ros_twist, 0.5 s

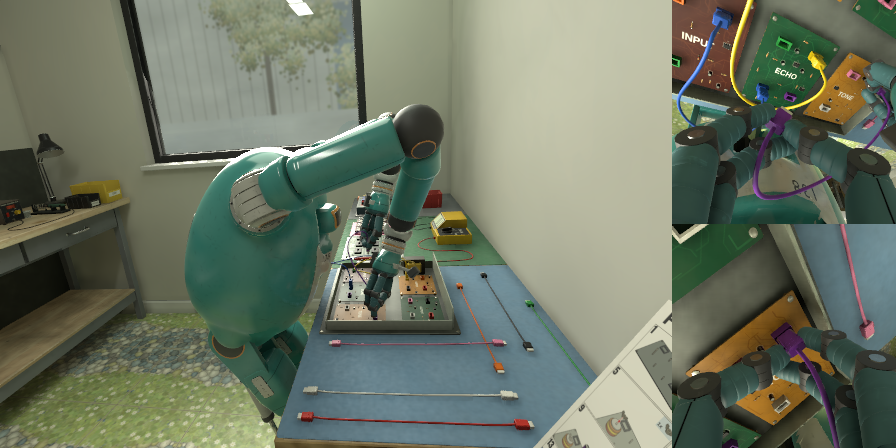R 272 -124 35, -33 -31 -89, -42 -80 43, 0, tips 0 -4 141, 12 18 149, -12 -1 142. L 258 39 145, -29 -26 -92, 39 -91 13, 0, tips 0 7 143, 12 -14 148, -12 3 141. Base. Camera 305 -937 501, -13 95 -28, 99 11 -8

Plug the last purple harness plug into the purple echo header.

right_twist: {linear: {x: 0.036, y: -0.006, z: 0.060}, angular: {x: 0.00, y: 0.00, z: -0.02}}
right_gripper: {position: 0.033}
right_thumb: {thumb_x: 0.000, thumb_y: -0.031, thumb_z: 0.005}
right_index: {index_x: 0.000, index_y: 0.029, index_z: 0.002}
right_middle: {middle_x: 0.000, middle_y: 0.027, middle_z: 0.003}
left_twist: {linear: {x: 0.000, y: -0.001, z: 0.000}, angular: {x: 0.00, y: 0.00, z: 0.00}}
left_gripper: {position: 0.000}
left_thumb: {thumb_x: 0.000, thumb_y: 0.000, thumb_z: 0.000}
left_index: {index_x: 0.000, index_y: 0.000, index_z: 0.000}
left_middle: {middle_x: 0.000, middle_y: 0.000, middle_z: 0.000}
cmd_vel: {linear: {x: 0.000, y: 0.000}, angular: {z: 0.000}}
